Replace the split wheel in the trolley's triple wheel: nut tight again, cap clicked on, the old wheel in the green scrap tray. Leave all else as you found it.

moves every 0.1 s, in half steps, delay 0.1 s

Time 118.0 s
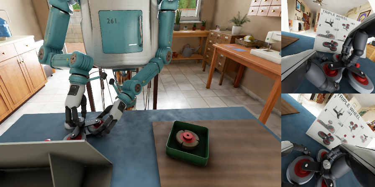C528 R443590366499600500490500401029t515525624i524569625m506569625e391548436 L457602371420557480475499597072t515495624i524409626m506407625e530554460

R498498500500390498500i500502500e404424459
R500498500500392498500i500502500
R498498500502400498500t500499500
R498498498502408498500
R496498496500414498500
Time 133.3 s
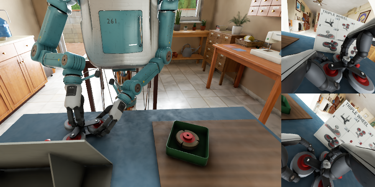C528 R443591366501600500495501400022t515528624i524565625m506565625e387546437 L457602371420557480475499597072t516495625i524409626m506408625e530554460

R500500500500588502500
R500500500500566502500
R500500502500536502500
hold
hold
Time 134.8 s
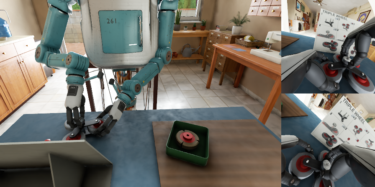C528 R443591366499600500504500400034t513522624i524570625m506571625e387546437 L457602371420557480475499597072t514495625i524409626m506408625e530554460

R500498500502398498500t501500500i500502500
R498500500502398498500
R498498500502402498500
R498498498500408498500
R498498496500412498500
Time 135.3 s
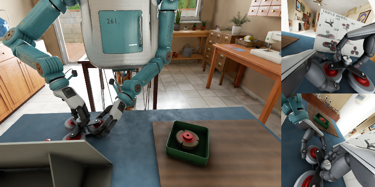C528 R443591366498600500582502443037t514521624i524573625m506573625e369528424 L457602371420557480475499597072t514495624i524409626m506408625e530554460

R498498496502412498500
R500498498502408498500
R502498500500404498500
R502498498500400498500 Lt503470496
R502498498502406498500
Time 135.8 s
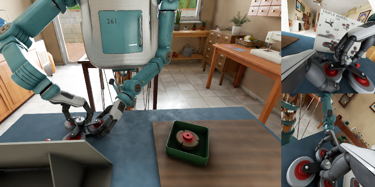C528 R442591366499600500597501523037t514521624i524573625m506573625e375523411 L457602371421557480475499597072t514495624i524409626m506408625e530554460

R502498498502424500500
R500500500500448502500
R500500500500474502500
hold
hold
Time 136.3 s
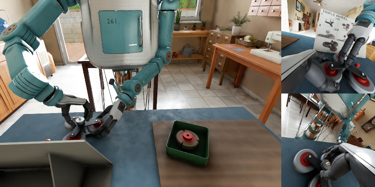C528 R442591366500600501574499567037t514521624i524573625m506573625e389522401 L457602371420557480475499597072t515495624i524409626m506408625e530554460

hold
R502500500498502500500t501505500i500495500m500496500
R502500500498504500500
R500500500500504500500m500496500
Rt500503500i500495500m500496500
R498500500500502500500t500503500i499500500m500496500
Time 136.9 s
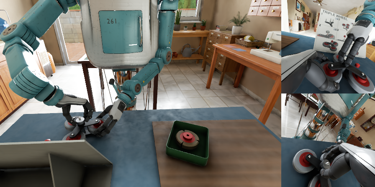C528 R443591366500600500575500566029t515525624i524569625m506569625e389522401 L457602371420557480475499597072t515495624i524409626m506408625e530554460

R498500500500504500500t500503500m500495500
Rt500503500m500501500
R500500500500504500500t500504499i500496499m500497499
Rt502517495i499489497m500490496
R500500500500506500500t503529489i498483495m500484493
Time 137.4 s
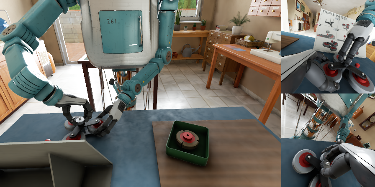C528 R443591366500600500577500564025t515528624i524569625m506568626e388522402 L457602371420557480475499597072t515495624i524409626m506408625e530554460

R500500500500524500500t503525491i498486496m500486494e478496510
R500500502500542500500t502523492m500488495
R498500502500550500500t503524491m499487495
R498500500500554500500t506527489i498485496m499486494
R500500500500554500500t508531487i498484495m499484493
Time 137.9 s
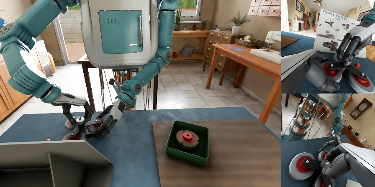C528 R443591366500600500591500542021t512530624i524566625m507566625e381522406 L457602371420557480475499597072t515495624i524409626m506408625e530554460

R500500500500554498500t509532487i498483495m499483493
R500500500500554498500
R500500500500554500500t509532486
R498500500500552500500
R498500500500552500500
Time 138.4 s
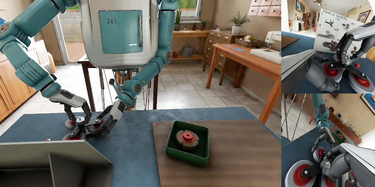C528 R442591366500600500599500489019t511531623i526565625m506565625e372522414 L457602371420557480475499597072t515495624i524409626m506407625e530554460

R498500500500554500500
R500500500500552500500t514531486
R500500498500534500500
Rt517532486
hold
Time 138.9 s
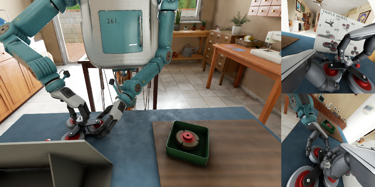C528 R443591367500600501588500453018t508531623i526564625m507565625e367523420 L457601371421557480475499597072t515494624i524408625m506407625e530554460

hold
R500500496500504500500t509517495i497492498m499491497
Rt499500500i500499500m500501500
R500500498500504500500t499499500i500501500
R500500500500504500500t499499499m501503500
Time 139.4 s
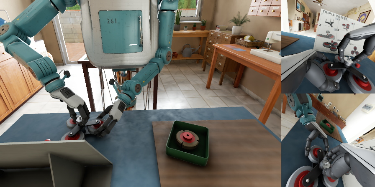C528 R442591366500600500588500452021t509529624i526565625m506565625e367523420 L457602371421557480475499597072t515494624i524408626m506407625e530554460

R500500500500504500500t500499499i500502499m500503500
R500500500500504500500t500498499i500502499m500503500
Rt503491501i499508500m500508501
R500502500500502502500t505491501i498508500m500505500
R500502500500504502500t505494501i498505500
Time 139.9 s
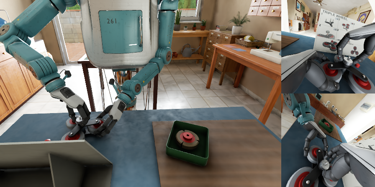C528 R442591366500600500586500449032t510524623i526571625m507571625e367523421 L457602371420557480475499597072t515494624i524408626m506407625e530554460

R502496502500504500500t504498501
R500478502
R496460498500502500500e486478494
R482452490500510500500t501501500i499499501
R464456484500522500500
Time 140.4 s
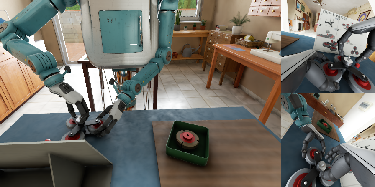C528 R442585366500600500584500446039t514520624i524574625m507573625e366522420 L457602371420557480475499597072t515494624i524408626m506407625e530554460

R450472478500530500500
R442490473500534500500
R438498471500538500500
R436500469500538500500
R438502471500538500500
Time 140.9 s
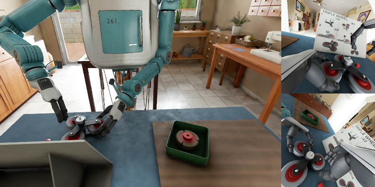C528 R427580359500600500565500424038t515520624i524573626m507573625e360517424 L457602371420557480475499597072t515494624i524408626m506407625e530554460

R440506471500538500500
R446524474500532500500
R456544480500526502500
R476560488500516502500
R492566496
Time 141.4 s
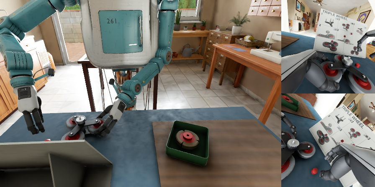C528 R413587352500600500540500408038t515520624i524573626m507573625e358517428 L457602371420557480475499597072t515494624i524408626m506407625e530554460

R500558500
R500544502
R500524500
R500508500
hold
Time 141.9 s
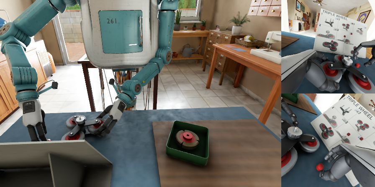C528 R413598352500600500539500408038t515520624i524573626m507573625e362523428 L457602371420557480475499597072t515494624i524408626m506407625e530554460

hold
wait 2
R502514502t500503500i500498500
R502526502t501512498i500493499m500495499
R502530504t500503499i500497499m500499500
R502526504t501512498i500494499m500494499
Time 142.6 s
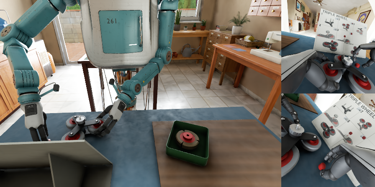C528 R413601353500600500539500408033t515524624i524571626m506572625e364525428 L457602371420557480475499597072t515494624i524408626m506407625e530554460

R500518504t500495501i500503500m500501501
hold
hold
hold
Rt500503500i500498500m500497500
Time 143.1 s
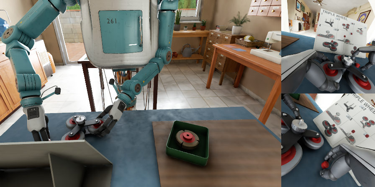C528 R414605353500600500539500408033t515523624i524571625m507571625e365527429 L457602371420557480475499597072t515494624i524408626m506407625e530554460

Rt500505500i500496500m500495500
Rm500495500
Rt500504500i500496500m500495500
Rt500504500i500496500m500495500
Rm500495500
Rt500503500i500496500m500495500
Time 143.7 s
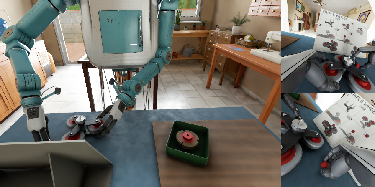C528 R413605353500600500539500408021t516529624i524566625m506564625e365527429 L457602371420557480475499597072t515494624i524408626m506407625e530554460

Rt500501500i500496500m500495500
Rt500499500i500496500m500500499
Rt500504499i500500499m500498499
Rt501512497i499498499m500495498
Rt501518495i499495498m499492497
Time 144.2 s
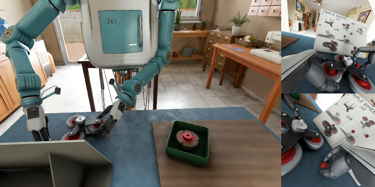C528 R413604353500600500539500408017t515529625i524562625m507561625e365527429 L457602371420557480475499597072t515494624i524408626m506407625e530554460

R500498500t501513496i499495499m499494497
R500482500i499494498m499493497
R500462500i499493498
R502442500t500512496
R502428500
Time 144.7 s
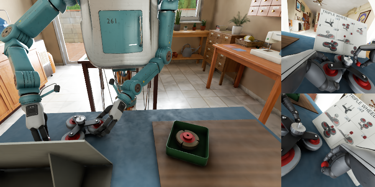C528 R413601353500600500539500408014t516532624i523563625m506559625e363525429 L457602371420557480475499597072t515494624i524408626m506407625e530554460

R502424500t500513496
R508428504t501514495i499493498
R534444518t501515495m500493497e492482494
R562464531t501516495i499492498m500492497
R582480539
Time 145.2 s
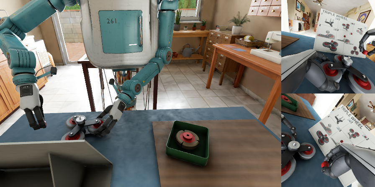C528 R415584354500600500539500408013t515532624i524563625m506559625e358518428 L457602371420557480475499597072t515494624i524408626m506407625e530554460

R590490543
R588494543
R578498537
R552510526
R528518514
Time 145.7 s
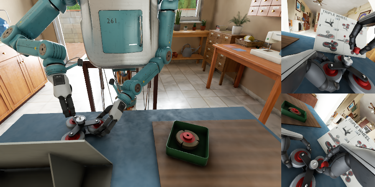C528 R439579365500600500539500408013t515532624i524562625m506559625e367527427 L457602371420557480475499597072t515494624i524408626m506407625e530554460

R510514506
hold
hold
hold
R500508502
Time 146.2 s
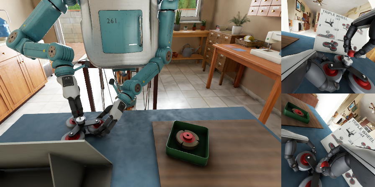C528 R442582367500600500539500408013t515532624i524562625m506559625e370530427 L457602371420557480475499597072t515494624i524408626m506407625e530554460

R500514502
R500514502
R500510500
hold
hold
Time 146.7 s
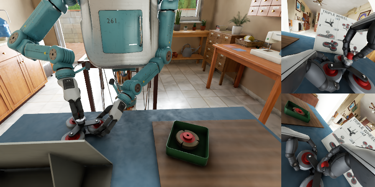C528 R442584367500600500539500408013t515533624i524562625m506559625e370531428 L457602371420557480475499597072t515494624i524408626m506407625e530554460

hold
R500506500t503520493i498489496m500490495
R500510500t504529488i497485494m499486493
R500512500t504530487i497484494m499485493
R500512500t504531487
R500514502i498484494
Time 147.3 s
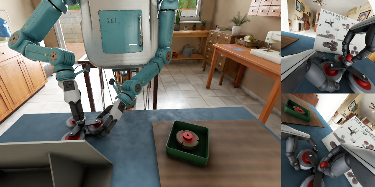C528 R442586367500600500539500408012t515533624i523562625m506558625e371532428 L457602371420557480475499597072t515494624i524408626m506407625e530554460

R500518502
hold
hold
R500510502
R500502502
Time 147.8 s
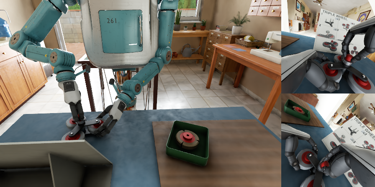C528 R442587367500600499539499408011t515533624i523561625m506558624e371532428 L457602371420557480475499597072t515494624i524408626m506407625e530554460

R500498502
R500494502
hold
hold
hold
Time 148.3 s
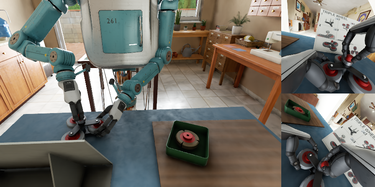C528 R442586367500600500539500408011t516533624i524562625m506558625e371532428 L457602371420557480475499597072t515494624i524408626m506407625e530554460

R500496500500498500500t501516495i499491498m500493497 Lt501485500i500508501m500508500
R500498500t500499500i500499500m500499500 L500500500500498500500t499500500i500501500m500501500
R500498500500496500500i500501500m500501500 L500500500500496500500t500501500i500499500m500499500e498502504
R500500500t500499500i500502500m500502500 L500500500500496500500t500501500i500498500m500498500e500502502
R500502500500496500500t500500499i500502499m500502499 Lt501501500i500497500m500497500e498502502
Rt500499500i500503500m500503500 L500500500500498500500t501501500i500497500m500497500
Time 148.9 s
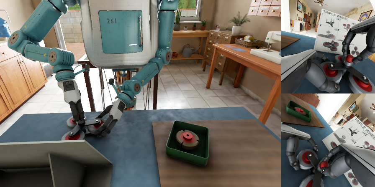C528 R442586367500600500541500409016t516530625i524563625m506559626e370531428 L457602371421557479473499596076t514497624i524407625m506406625e530554461

R500502500500498500500t499492500i500509500m500511500 L500500502500496500500t501511499i500492500m500492500e496500504
R500498500500498500500t499485500i500514501m500516500 Lt501514499i500492500m500490500e500500502
R500484500500498500500t499482500i500518501m500518500 L500502500500498500500t500513499i500492499
R500466500t500482500i500518500m500518500 L502500500
R500450498498500500500t500487500i500514500m500514500 L514490504
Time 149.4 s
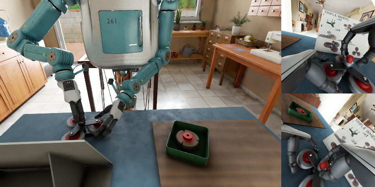C528 R442585367500600500543500410044t515518624i524578626m506576625e369531427 L457602371421557476471499596096t515511623i524397625m507395625e529554462

R500444498494500498500t500492500i500506500e486478490 L526482508
R502442494484500496500i500501500 L534476512
R504446490476500492500 L538470514
R504452488470500490500 L538468512
R504458486468500490500 L536462510
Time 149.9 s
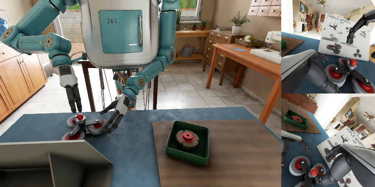C528 R443572366502600492543491410070t515504625i524590626m506589625e366527427 L463597373421557476470499595096t515512623i524394624m507394625e538555465

R504462486466500490500 L538450512e558496505
R504464486466500490500 L538438514e556494509
R504462486466500490500 L538430512e550492510
R504464486468500492500 L536432510
R504470488472500492500 L528446508
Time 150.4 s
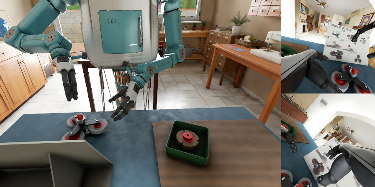C528 R444559360512591459540458419070t515504625i524589626m506589625e363528434 L474582376421557476470499595096t515512623i524394624m507394625e551554467

R504478490480500494500 L518462506
R500488494488500496500 L508480502
hold
hold
hold
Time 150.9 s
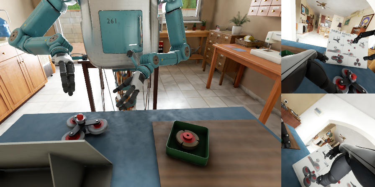C528 R445554358516582446538444426070t515504625i524589626m506589625e364530438 L479573378421557476470499596096t515512623i524394624m507394625e557552468

hold
hold
hold
hold
hold
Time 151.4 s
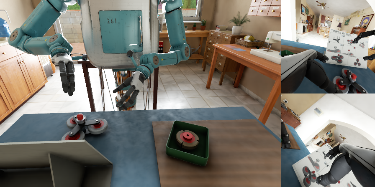C528 R445554358516582446538444426070t515504625i524589626m506589625e364530438 L479573378421557476470499596096t515512623i524394624m507394625e557552468

hold
hold
hold
hold
hold
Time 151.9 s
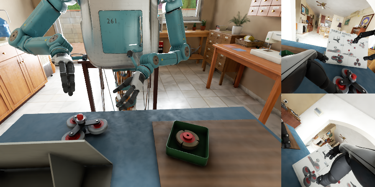C528 R445554358516582446538444426070t515504625i524589626m506589625e364530438 L479573378421557476470499596096t515512623i524394624m507394625e557552468

done
